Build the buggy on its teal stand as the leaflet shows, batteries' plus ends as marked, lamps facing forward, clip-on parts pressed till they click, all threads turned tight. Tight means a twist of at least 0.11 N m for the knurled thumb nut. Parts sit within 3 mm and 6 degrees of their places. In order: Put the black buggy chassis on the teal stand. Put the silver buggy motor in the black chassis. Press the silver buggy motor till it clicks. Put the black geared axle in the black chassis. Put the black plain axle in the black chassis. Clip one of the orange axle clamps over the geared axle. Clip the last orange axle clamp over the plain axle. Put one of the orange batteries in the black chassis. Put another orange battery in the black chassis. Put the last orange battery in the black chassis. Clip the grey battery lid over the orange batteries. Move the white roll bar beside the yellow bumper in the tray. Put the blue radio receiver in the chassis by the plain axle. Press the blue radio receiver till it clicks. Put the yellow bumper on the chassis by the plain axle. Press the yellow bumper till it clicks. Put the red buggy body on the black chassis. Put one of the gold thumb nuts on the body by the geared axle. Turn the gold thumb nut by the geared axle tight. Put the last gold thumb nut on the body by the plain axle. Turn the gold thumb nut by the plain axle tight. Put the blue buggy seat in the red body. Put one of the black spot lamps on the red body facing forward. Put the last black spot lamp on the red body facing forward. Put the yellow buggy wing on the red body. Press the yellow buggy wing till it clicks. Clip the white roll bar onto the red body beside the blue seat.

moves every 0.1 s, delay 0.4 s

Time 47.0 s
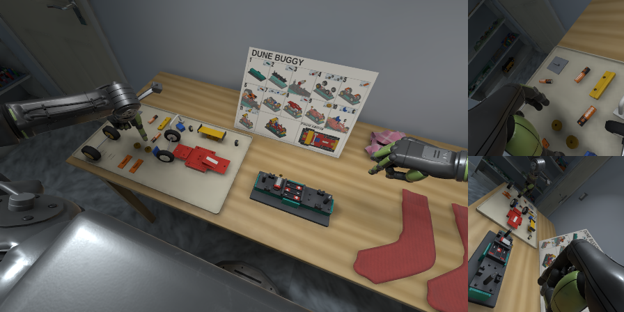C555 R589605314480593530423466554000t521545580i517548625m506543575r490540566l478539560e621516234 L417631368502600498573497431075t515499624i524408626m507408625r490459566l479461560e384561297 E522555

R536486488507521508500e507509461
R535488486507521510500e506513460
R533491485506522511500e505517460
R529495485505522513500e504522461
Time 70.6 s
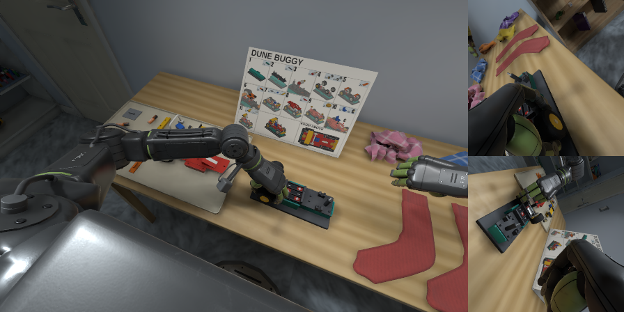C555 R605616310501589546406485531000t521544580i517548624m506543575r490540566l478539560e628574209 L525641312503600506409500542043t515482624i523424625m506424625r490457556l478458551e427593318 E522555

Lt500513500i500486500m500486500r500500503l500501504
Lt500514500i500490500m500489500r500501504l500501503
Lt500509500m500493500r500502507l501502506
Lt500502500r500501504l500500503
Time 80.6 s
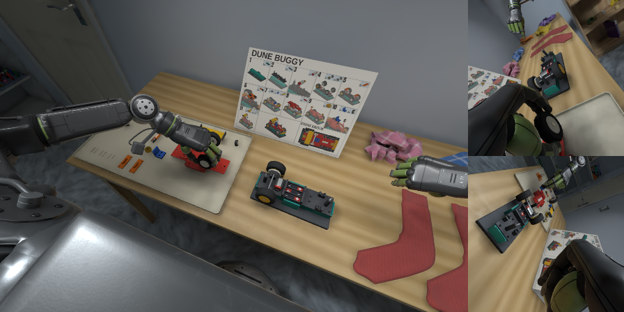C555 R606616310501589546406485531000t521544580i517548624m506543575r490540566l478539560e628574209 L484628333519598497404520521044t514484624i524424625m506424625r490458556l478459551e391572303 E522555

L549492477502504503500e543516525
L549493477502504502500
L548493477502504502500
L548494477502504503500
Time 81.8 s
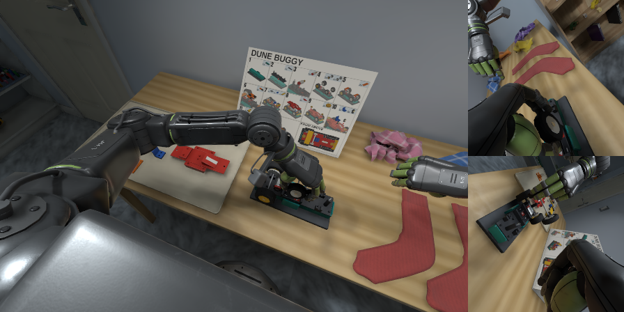C555 R605616310501589546406485531000t521544580i517548624m506543575r490540566l478539560e628574209 L549621302505600503408504540044t514483624i524424625m506424625r490458556l478459551e452587326 E522555

L503507497
hold
hold
hold
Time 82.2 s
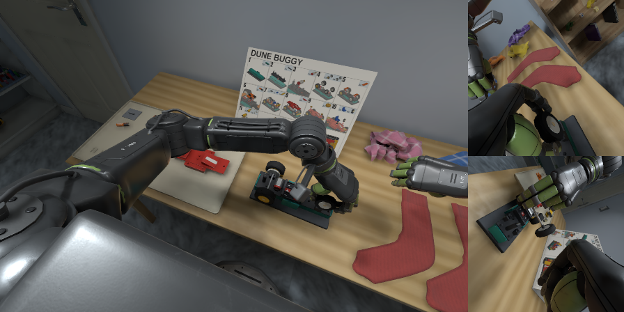C555 R605616310501589546406485531000t521544580i517548624m506543575r490540566l478539560e627574209 L560623298503600504410501543044t515483624i523424625m506425625r490457556l478459551e465588324 E522555

hold
hold
hold
L498499500
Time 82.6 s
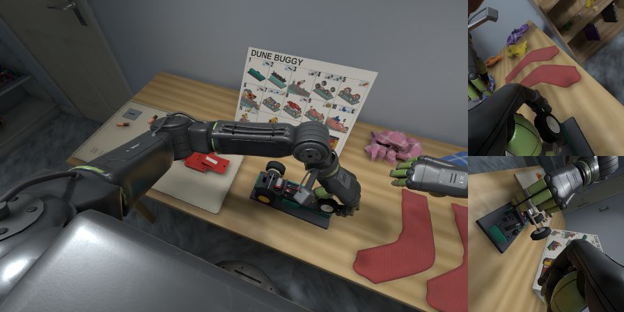C555 R605616310501589546406485531000t521544580i517548624m506543575r490540566l478539560e627574209 L561624297503600504410501543044t515483624i523424625m506425625r490457556l478459551e465589324 E522555

hold
L498498499
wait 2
L498499499501501500500
L497500497502501500500
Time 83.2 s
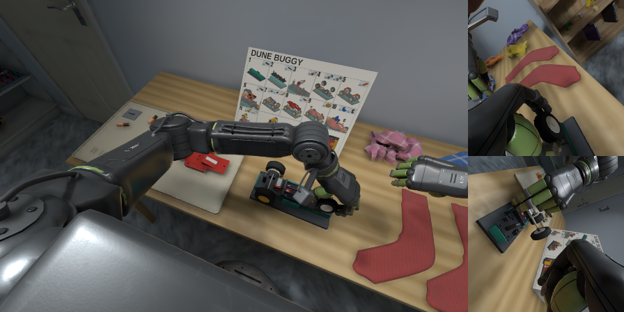C555 R605616310501589546406485531000t521544580i517548624m506543575r490540566l478539560e627574209 L560624297503600504410501543044t515483624i523424625m506425625r490457556l478459551e465589324 E522555

L497506497
L497514499e499503499
L498518500
L499517500t500486498
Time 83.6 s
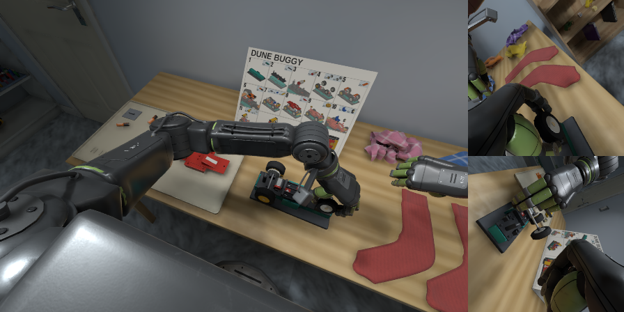C555 R605616310501589546406485531000t521544580i517548624m506543575r490540566l478539560e627574209 L560625297503600506410500543044t515483624i523424625m506425625r490457556l478459551e465588324 E522555

L499517499
L499517499
L498514499
L499509499
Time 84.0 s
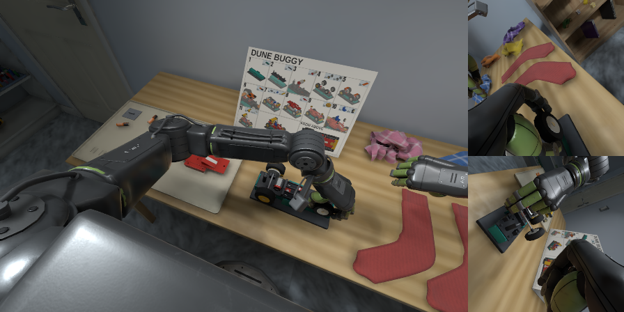C555 R605616310501589546406485531000t521544580i517548624m506543575r490540566l478539560e627574209 L560631297503600506410500543044t515483624i523424625m506425625r490457556l478459551e464591323 E522555

L499504500
hold
hold
L499499500500500500500
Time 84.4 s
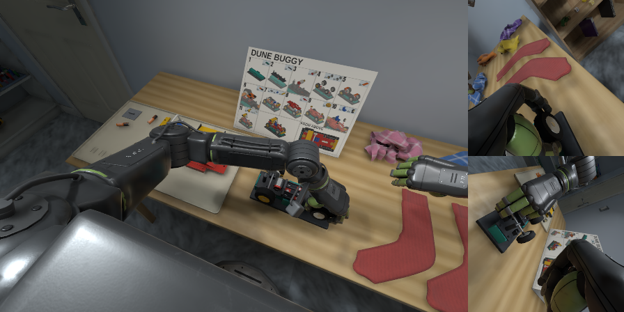C555 R605616310501589546406485531000t521544580i517548624m506543575r490540566l478539560e627574209 L560638297503600506410500543044t514483624i523424625m506425625r490457556l478459551e463593321 E522555

L498499500499500501500
L498500499
L499501499
L499503499
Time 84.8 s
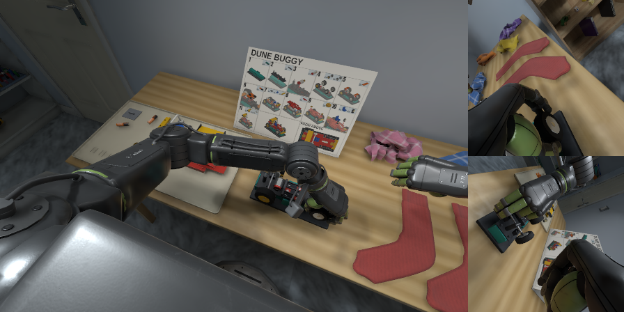C555 R605616310501589546406485531000t521544580i517548624m506543575r490540566l478539560e627574209 L560638297503600506410500543044t514483624i523424625m506425625r490457556l478459551e463594321 E522555

L499503500
L499503500
L499502499
L499501499
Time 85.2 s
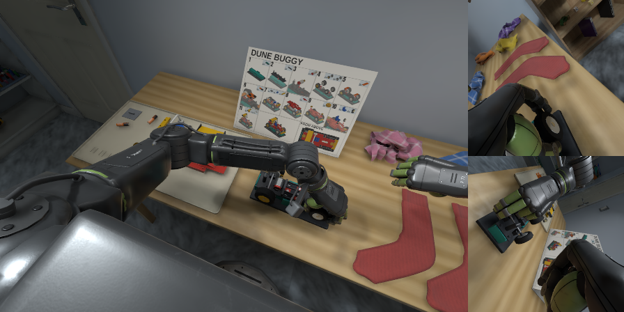C555 R605616310501589546406485531000t521544580i517548624m506543575r490540566l478539560e627574209 L560639297502600505410500543044t514483624i523424625m506425625r490457556l478459551e463594321 E522555

hold
hold
hold
Lt500493499i500503500m500504499
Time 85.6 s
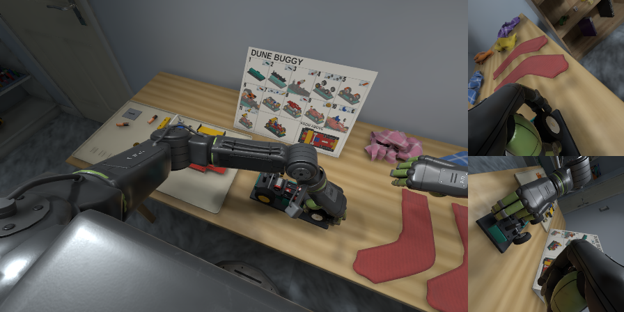C555 R605616310501589546406485531000t521544580i517548624m506543575r490540566l478539560e627574209 L560640297502600505410500543044t514483624i523424625m506425625r490457556l478459551e463594320 E522555

Lt501500500i500501500m500501500
Lt500502500i500498500m500498500
Lt500504500i500496500m500496500
Lt500509500i500489500m500489500r500501502l500501502
Lt500513500i500487500m500487500r500503503l500501504
Lt500508500i500491500m500491500r500502506l500501503
Lr500501504l501501505
Ll501501504
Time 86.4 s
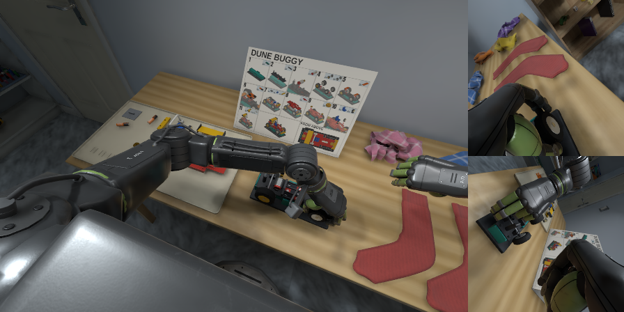C555 R605616310501589546406485531000t521544580i517548624m506543575r490540566l478539560e627574209 L560641297502600505410500543051t514487624i523421625m506421625r490457556l478459551e463595320 E522555

Lt501499500r500500502l501501504
Lr500500502
L499498500r500500502
Lr500500502
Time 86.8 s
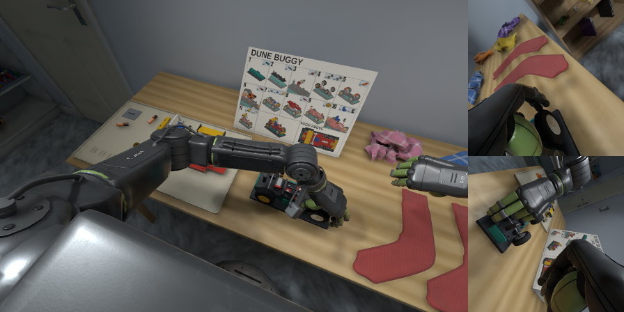C555 R605616310501589546406485531000t521544580i517548624m506543575r490540566l478539560e627574209 L560640297502600505410500543071t514496625i523411626m506411625r490460561l478460556e463594320 E522555

Lr500500502
Lr500500502
hold
L499498499
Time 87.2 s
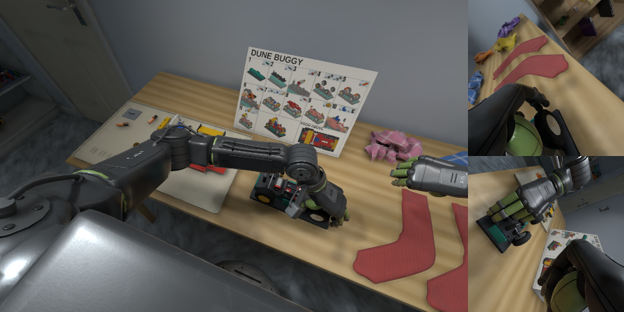C555 R605616310501589546406485531000t521544580i517548624m506543575r490540566l478539560e627574209 L560640297502600505410500543070t515496625i523411626m506411625r490460564l479461559e463594321 E522555

hold
L499496499
L498492500
L498487500
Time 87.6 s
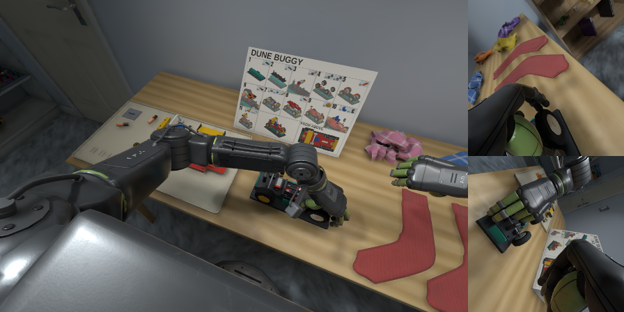C555 R605616310501589546406485531000t521544580i517548624m506543575r490540566l478539560e627574209 L560640297502600505410500543070t515496625i523411626m506411625r490460566l479461559e463594321 E522555

L499482500
L499479499
L499479499
L499484499
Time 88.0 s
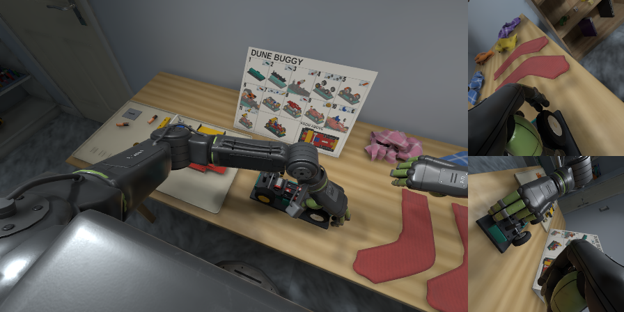C555 R605616310501589546406485531000t521544580i517548624m506543575r490540566l478539560e627574209 L560637297502600505410500543070t515496625i523411626m506411625r490460566l479461559e463593321 E522555

L499491499
hold
hold
hold
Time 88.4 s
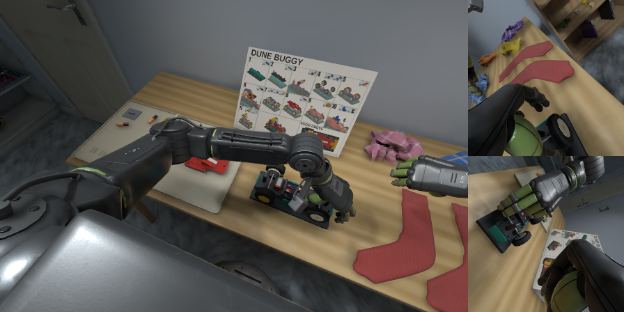C555 R605616310501589546406485531000t521544580i517548624m506543575r490540566l478539560e627574209 L560630297503600505410500543070t515496625i523411626m506411625r490460566l479461559e464590323 E522555

Li500499500m500501500
Lt500504500i499495500m499513496
Lt500510500i496489500m499535480
Lt500514499i493486499m500541462
Lt500513498i493489498m501531458
Lm501513472
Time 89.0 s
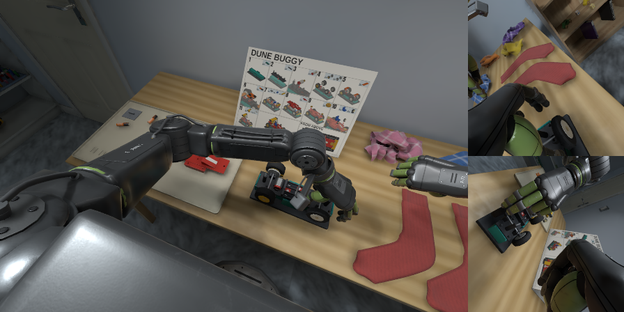C555 R605616310501589546406485531000t521544580i517548624m506543575r490540566l478539560e627574209 L560629297502600505410500543070t515496625i523410626m506411625r490460566l479461559e464590323 E522555

hold
Lt500501500m500501494
Lm500500495
L492497502500498499500t500483502i500511502
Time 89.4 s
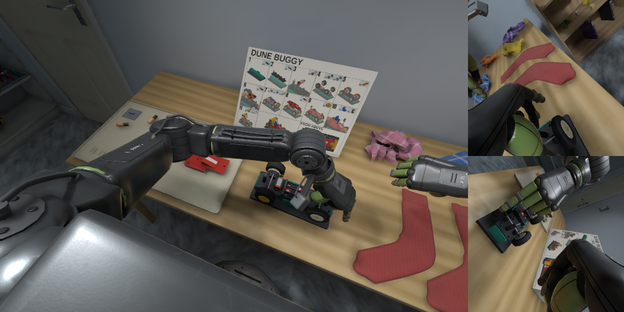C555 R605616310501589546406485531000t521544580i517548624m506543575r490540566l478539560e627574209 L560629297502600505410500543071t515511623i516395624m506456581r490460566l479461559e464590323 E522555

L481495506500494500500t500486502
L468494510499490500500t500486501i500514501
L457496514499487500500t500491500i500511500
L450499516499485500500t500491500i500511500
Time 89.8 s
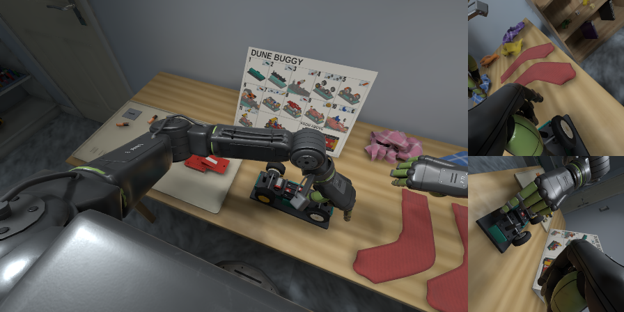C555 R605616310501589546406485531000t521544580i517548624m506543575r490540566l478539560e627574209 L560629297502600505410500543072t515512623i515394624m506457575r490460566l479461559e463590323 E522555

L449500516500484500500t500490500i500511500
L449500516500484500500t500491500i500511500
L449500516499484501500t500492500i500511500
L449500516499484501500t500492500i500505500
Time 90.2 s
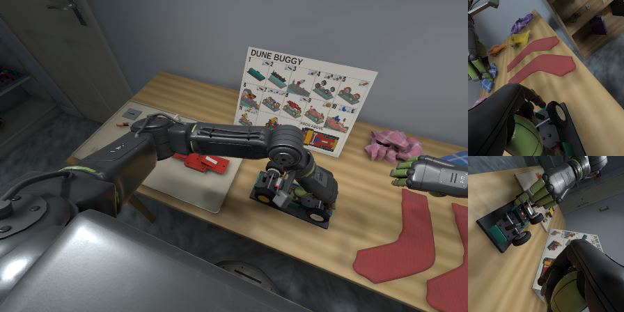C555 R605616310501589546406485531000t521544580i517548624m506543575r490540566l478539560e627574209 L545627302502600504404501528045t515494625i515412626m506457574r490460566l479461559e444590324 E522555

L449500516499484500500t500492500i500506500
L449500517499484500500t500498499i500506499
L449501517499485500500t500497500i500503500e450475478
L449501516500485501500t500494499i500506499e453471476
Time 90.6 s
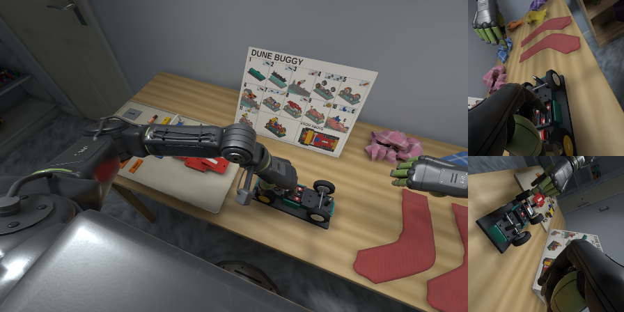C555 R605616310501589546406485531000t521544580i517548624m506543575r490540566l478539560e628574209 L521628310501600504400501501026t515483625i515426626m506457574r490460566l479461559e421588319 E522555

L449501516500484501500t500500499i500499500
L449501516499484500500t500500499
L449502517499484500500t500502500
L449501517500484500500
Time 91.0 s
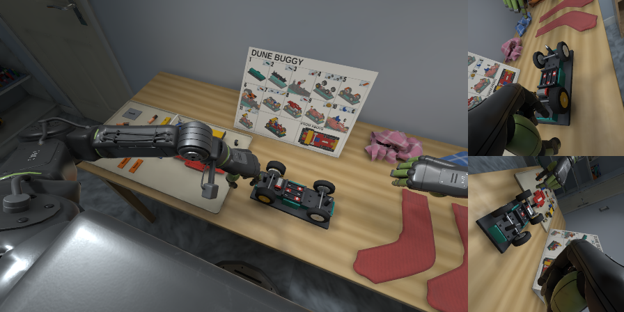C555 R606616310501589546406485531000t521544580i517548624m506543575r490540566l478539560e628574209 L499629318500600503402501478019t515477625i515430625m506457574r490460566l479461559e399578309 E522555

L449502517500484500500
L450502516499484500500
L450502516499484500500
L450502516500484500500
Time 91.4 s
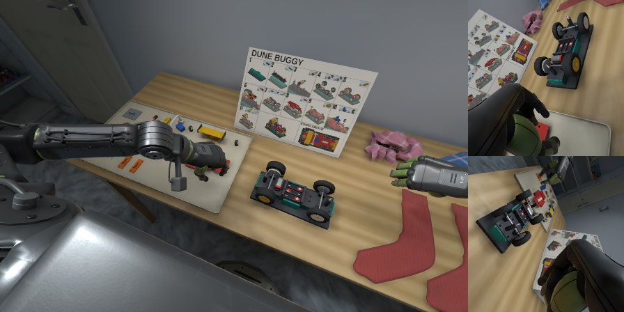C555 R606616310501589546406485531000t521544580i517548624m506543575r490540566l478539560e628574209 L481630324500600502409500458019t515477624i515429625m506457574r490460566l479461559e384563296 E522555

L449502516500484500500
L449502516500485500500
L449503517500484500500
L450504517500484500500
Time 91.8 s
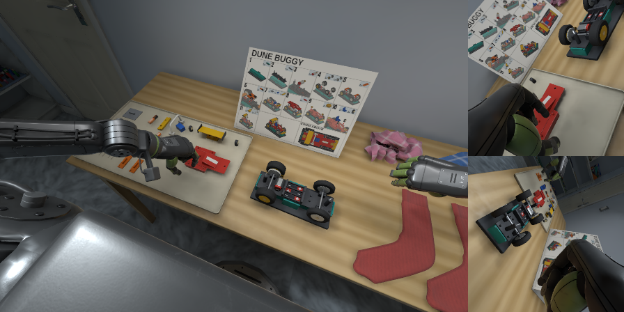C555 R606616310501589546406485531000t521544580i517548624m506543575r490540566l478539560e628574209 L456631333500600501424500435019t515477624i515429625m506457574r490460566l479461559e378547286 E522555

L450504516500484500500e499490490
L451505515499485500500e499494492
L454506515500485500500e499497495
L463509512500488500500e499502498
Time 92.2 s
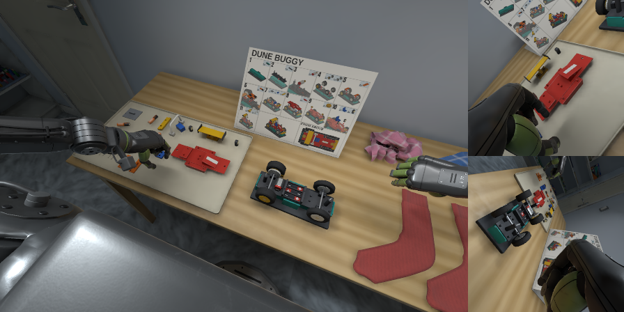C555 R606616310501589546406485531000t521544580i517548624m506543575r490540566l478539560e628574209 L437632339500600500439500421019t515477624i515429625m506457574r490460566l479461559e376537280 E522555

L475513508500492500500e499508502
L487512504500495500500
L495505502
hold
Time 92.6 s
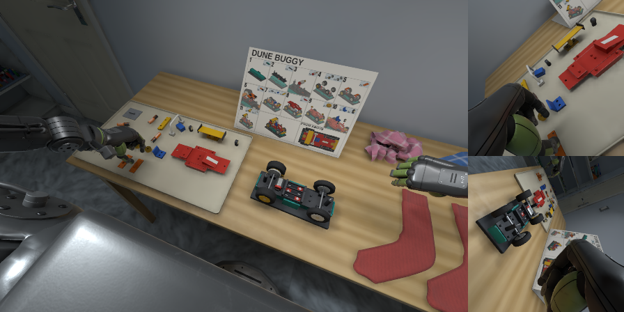C555 R606616310501589546406485531000t521544580i517548624m506543575r490540566l478539560e628574209 L417635346501600500458500409019t515477624i515429625m506457574r490460566l479461559e376536278 E522555

hold
hold
hold
hold
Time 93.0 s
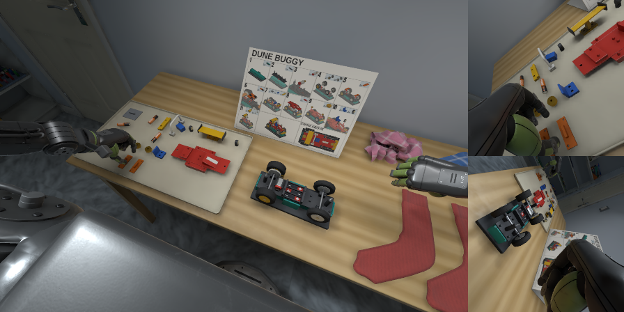C555 R606616310501589546406485531000t521544580i517548624m506543575r490540566l478539560e628574209 L412640348501600499464500407019t515477624i515429625m506457574r490460566l479461559e376538278 E522555

L501499499
hold
hold
L501499499
hold
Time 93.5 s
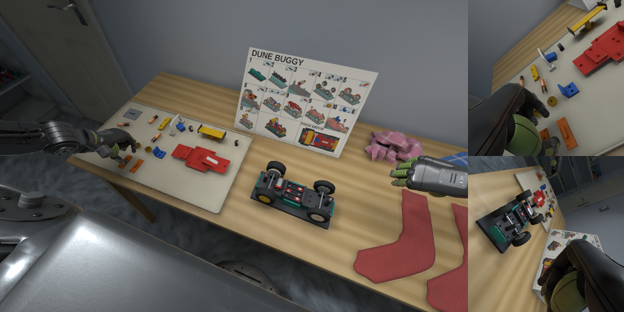C555 R606616310501589546406485531000t521544580i517548624m506543575r490540566l478539560e628574209 L412640348501600500464500407019t515477624i515429625m506457574r490460566l479461559e376538278 E522555

L500500499
L500508499
L501516499
L501519500500501500500
L500519500
L500515499
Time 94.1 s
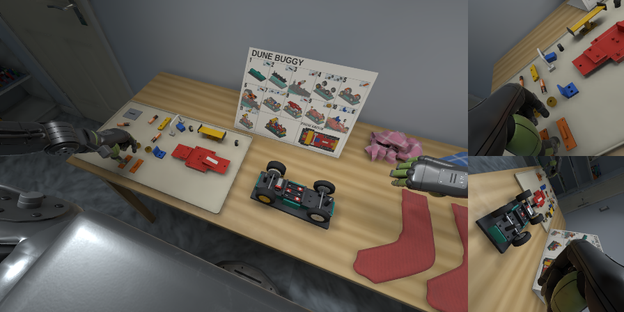C555 R606616310501589546406485531000t521544580i517548624m506543575r490540566l478539560e628574209 L413641348501600499464500407019t515477624i515429625m506457574r490460566l479461559e376540278 E522555

L500509499
L500507499
L500507499
hold
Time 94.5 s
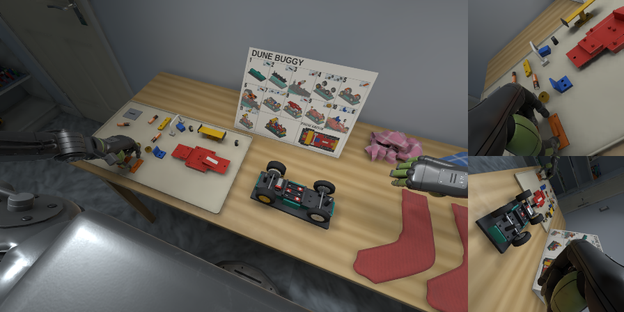C555 R606616310501589546406485531000t521544580i517548624m506543575r490540566l478539560e628574209 L413649348501600499463500407019t515477624i515429625m506457574r490460566l479461559e376546281 E522555

hold
Lt500495500i499503500
hold
hold
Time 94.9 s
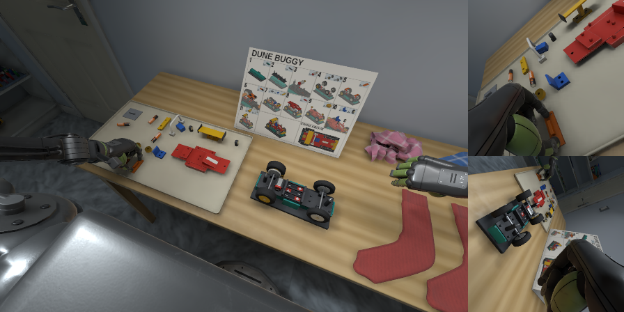C555 R606616310501589546406485531000t521544580i517548624m506543575r490540566l478539560e628574210 L413652348501600500463500407019t515477624i515429625m506457574r490460566l479461559e376548282 E522555

Lt500495500i500504500
Li500505500
Lt500501500
Li500506500
Li501506500
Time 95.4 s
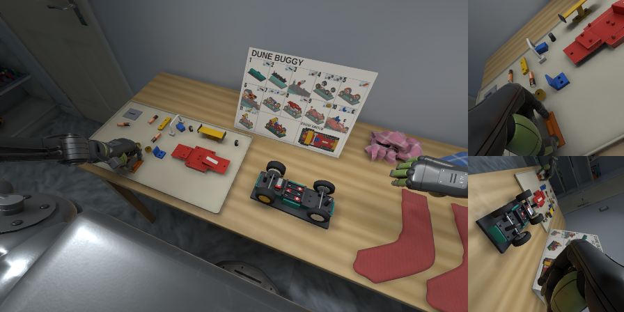C555 R606616310501589546406485531000t521544580i517548624m506543575r490540566l478539560e628574210 L413651348501600500463500407015t515474624i515431625m506457574r490460566l479461559e376548282 E522555

Li501507500
Li501508500
Li501509499
Li501510499
L499503498i501510499
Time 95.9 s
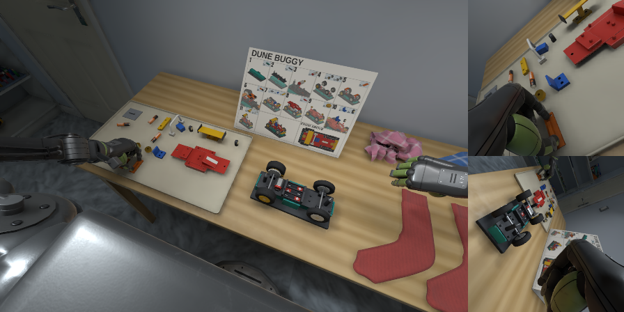C555 R606616310501589546406485531000t521544580i517548624m506543575r490540566l478539560e628574209 L413651348501600500463501407015t515475624i515434626m506457574r490460566l479461559e376548282 E522555

Lt501497499i501503499
Lt501491498i501506497m500500499r500500499l500500499
Lt501489498i501506497m500500497r500500497l501500497
L500501498i501508497
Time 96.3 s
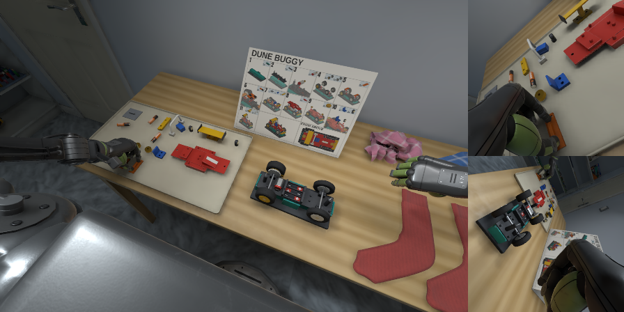C555 R606616310501589546406485531000t521544580i517548624m506543575r490540566l478539560e628574210 L413651348501600500463501407013t515477625i516441626m506457574r490460566l479461559e376548282 E522555

L500498498t501491499m500500497r500500497
L500493498i501508498m500500497r500500497l500500498
L500486499
L500481499m500500497r500500497l500500498
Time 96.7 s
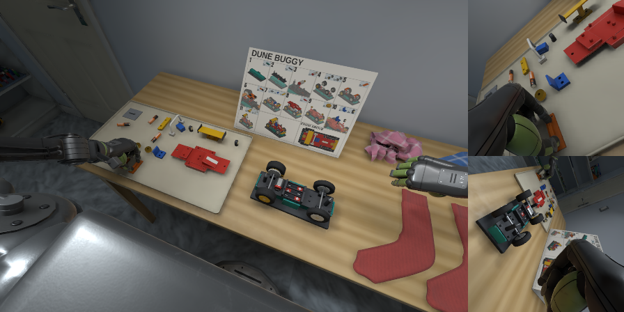C555 R606616310501589546406485531000t521544580i517548624m506543575r490540566l478539560e628574210 L413651348501600500463500407012t515476624i516441625m506457572r490460564l479461558e376548282 E522555

L500476499
L501479499m500500497r500499498l501499498
hold
L500497500m500500497r500499499l500499499
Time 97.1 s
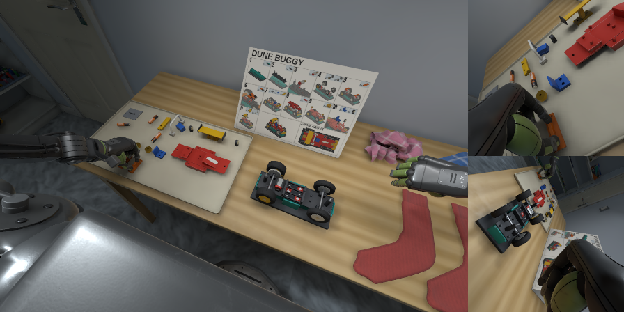C555 R606616310501589546406485531000t521544580i517548624m506543575r490540566l478539560e628574209 L413647348501600499463500407012t515475625i516441626m506456569r490460561l479461555e376544280 E522555

hold
Lm500499498r499499499l500499499
L507496498
L518489495
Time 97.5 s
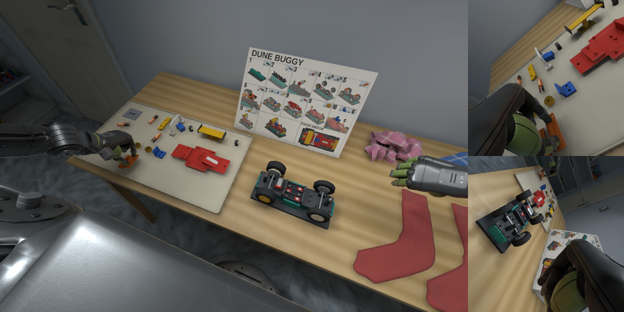C555 R606616310501589546406485531000t521544580i517548624m506543575r490540566l478539560e628574209 L413642348501600499463500407012t515475625i516441626m506456566r490459559l479460553e376540279 E522555

L532485493
L544485491500501500500
L551487490
L552488490500501499500
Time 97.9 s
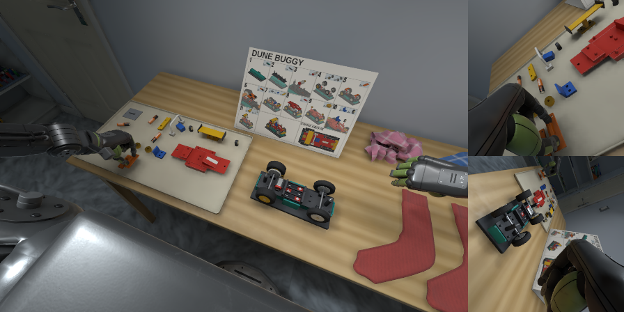C555 R606616310501589546406485531000t521544580i517548624m506543575r490540566l478539560e628574209 L415641347501600499463500407012t515475625i516441626m506455564r490458558l479459552e376540278 E522555

L552490490500501499500
L552491490500501499500
L552491490500501499500
L553491490500501499500
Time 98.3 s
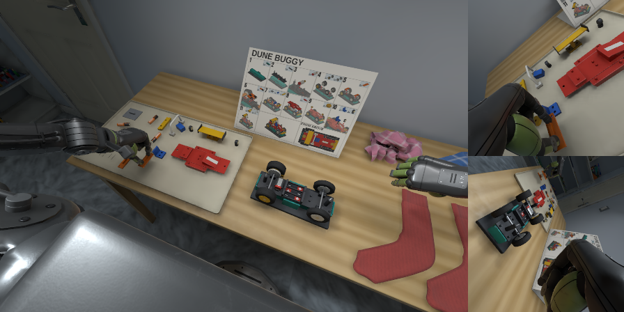C555 R606616310501589546406485531000t521544580i517548624m506543575r490540566l478539560e628574209 L434635344501600499462500408012t515475625i516441626m506455564r490458558l479459552e376544281 E522555

L553492490
L552493489500501500500
L552493489e532530539
L552494489500501499500
